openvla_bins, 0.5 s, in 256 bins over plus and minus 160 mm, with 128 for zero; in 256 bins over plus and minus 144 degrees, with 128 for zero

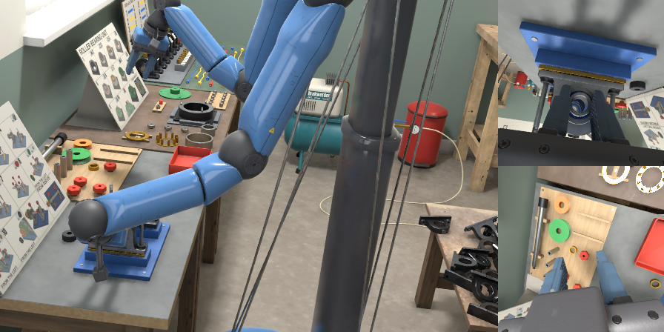R -317 -270 1872, -43 76 48, 86 18 48, 40. L -293 162 1425, 0 28 96, -99 -12 4, 28. Base. Camera 832, 9 -91 -41

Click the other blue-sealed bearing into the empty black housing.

128 128 128 128 128 128 110 129 126 140 128 128 128 0 128 129 128
